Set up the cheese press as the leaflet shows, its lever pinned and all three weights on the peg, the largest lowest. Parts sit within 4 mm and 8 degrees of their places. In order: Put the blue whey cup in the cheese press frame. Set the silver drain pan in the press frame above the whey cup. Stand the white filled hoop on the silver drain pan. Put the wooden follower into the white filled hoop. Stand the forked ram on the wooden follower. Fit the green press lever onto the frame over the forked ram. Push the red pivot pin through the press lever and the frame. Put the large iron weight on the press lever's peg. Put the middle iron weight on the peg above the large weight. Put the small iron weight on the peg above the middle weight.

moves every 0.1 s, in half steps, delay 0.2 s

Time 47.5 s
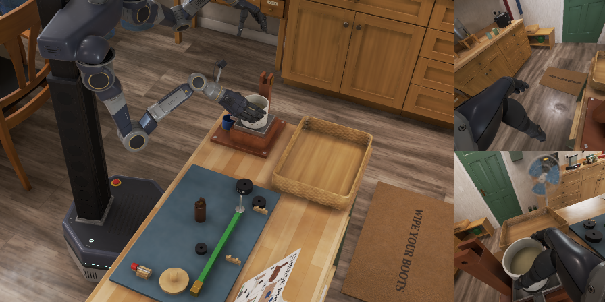C544 R536830658566560545559496419095t514492624i521603625m504600626r487596622l473598606e426840623 L535798740513595470410499457096t515512623i521394624m504394625r487393622l472396602e460805775

R501498497498500504500
R504500495497500507500
R503500498496500508500
R502500499495500506500
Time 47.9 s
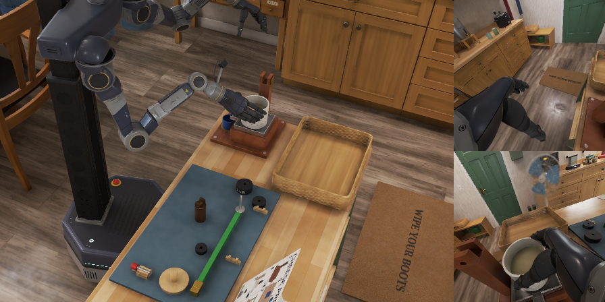C544 R536830658564562545559497419095t514492624i521603625m504600626r487596622l473598606e427839624 L535798740513595470410499457096t515512623i521394624m504394625r487393622l472396602e460805775

R498500501495500503500
R497504499498500501500t504529503i499482503m500493500r500499501
R500502500
R502502499r501497501
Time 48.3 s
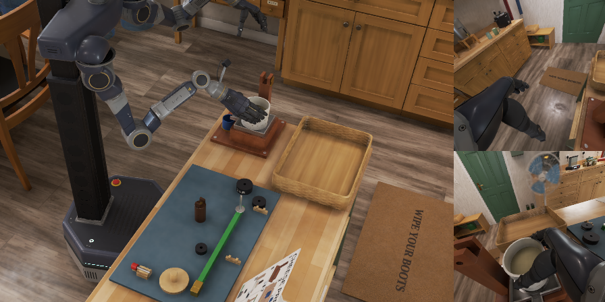C544 R537831658562567542559497419095t514492624i521603625m504600626r487596622l473598606e429838624 L535798740513595470410499457096t515512623i521394624m504394625r487393622l472396602e460805775

R500500500
R500498500t502529503i500482504r500498500
R497498499503500498500
R495500496505500494500
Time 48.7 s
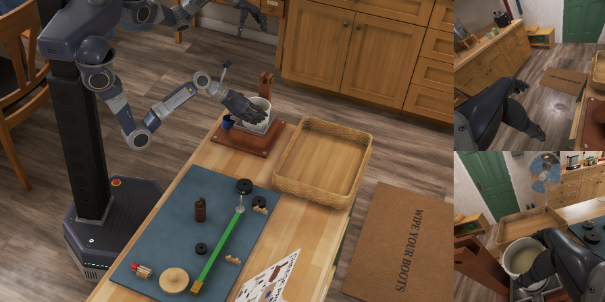C544 R537832658562566542559497419094t516493624i520603625m504601626r487596623l473598606e429838624 L535798740513595470410499457096t515512623i521394624m504394625r487393622l472396602e460805775

R491500494504500492500
R491502494504500492500
R492502496505500494500
R492502496504500495500t502528503r501498500
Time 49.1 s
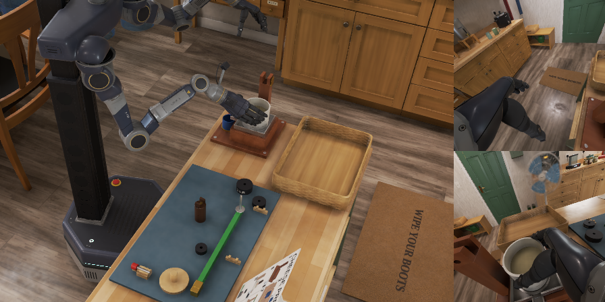C544 R537833658564563544559497419095t515493624i520604625m503601626r487596622l472598606e427839624 L535798740513595470410499457096t515512623i521394624m504394625r487393622l472396602e460805775

R495498496502500496500
hold
hold
hold
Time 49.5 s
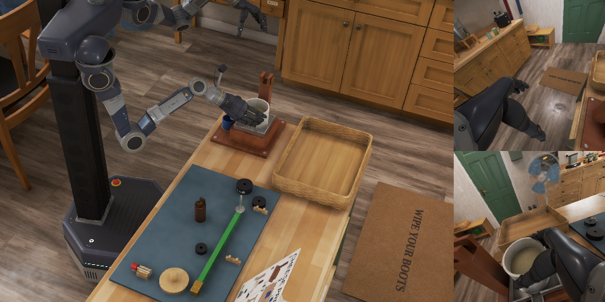C544 R536834658566560546559496419095t514493624i520604625m503601626r487596622l472598606e424840623 L535798740513595470410499457096t515512623i521394624m504394625r487393622l472396602e460805775

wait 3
R496498498t501514503i500490503m500496501
Rt501500500i500499500m500499500r500500501
Rt500499500i500501500m500502500r500502500l500501499
Rt501499500i500501500m500503500r500504500l500502499
R497500499t501500500i500503499m500505500r500505500l500504498
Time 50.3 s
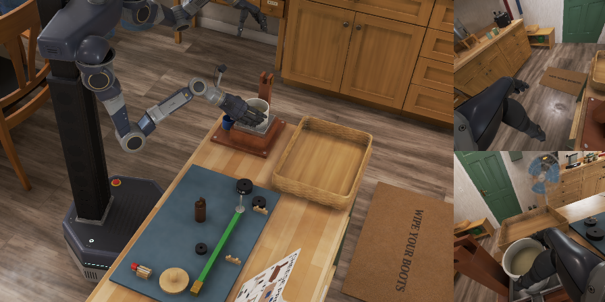C544 R536834658566560546559496419096t514489623i520606624m503600626r487596623l473598606e424840623 L535798740513595470410499457096t515512623i521394624m504394625r487393622l472396602e460805775

Rt501496498i500507497m500508498r500512498l500507496
Rt502495497i500505497r500510497
Rt501496498i501501499m501504498r500507497l499505496
Ri501499500l499503498
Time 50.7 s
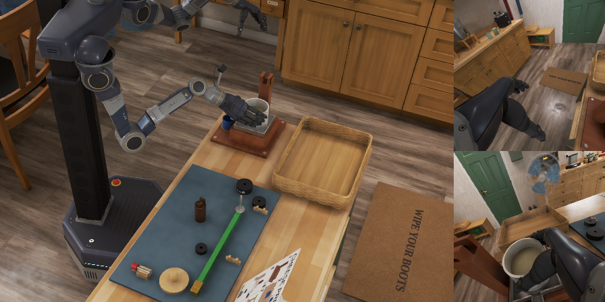C544 R536834658566559546559496419096t515486622i520611622m503608625r487606622l472604602e424840623 L535798740513595470410499457096t515512623i521394624m504394625r487393622l472396602e460805775

hold
Ri500503498r501501500
Ri500504497
Ri500505496
hold
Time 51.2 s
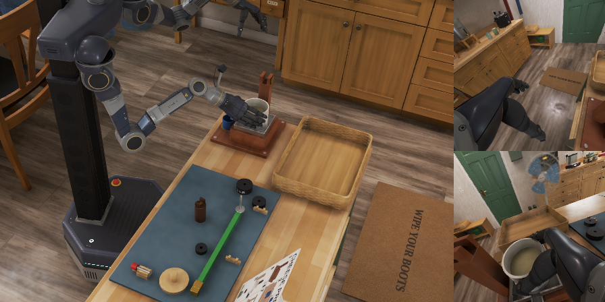C544 R536834657566560546559497419096t515483621i521608623m504610623r487611619l471608600e424840623 L535798740513595470410499457096t515512623i521394624m504394625r487393622l472396602e460805775

Ri500502498
R491488494i500500501
R480470485i500498502
R472454478
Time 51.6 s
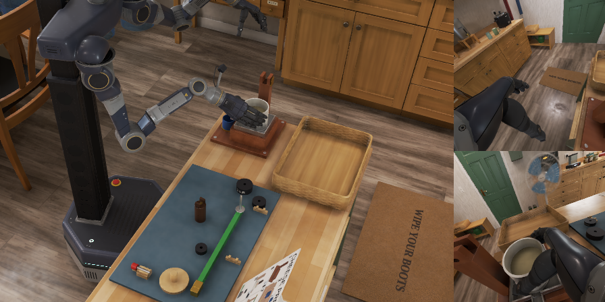C544 R536834658566560546559497419096t515483621i521612620m504610623r488611619l471608600e424840623 L535798740513595470410499457096t515512623i521394624m504394625r487393622l472396602e460805775

R468444476
R472444481
R485450489
R494464495
